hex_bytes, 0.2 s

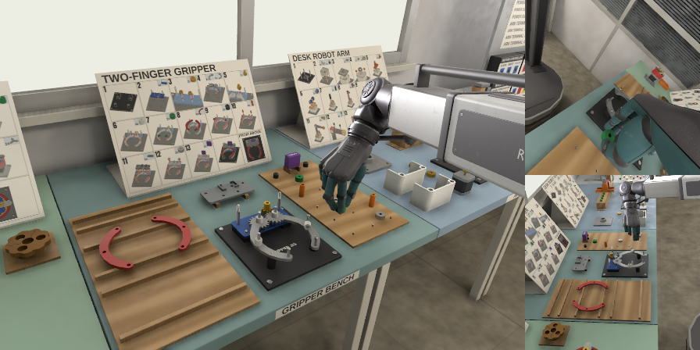R 184 436 690, 0 100 0, -73 0 -68, 14, tips 16 32 122, 23 60 122, 6 62 123, -8 29 69, -17 30 59. Base. Camera 510, 2 48 88, 100 -5 0

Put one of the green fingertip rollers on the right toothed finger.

87CA21769800800800FF38008008008008008008008008008007FC7F17FF8067F3800800800
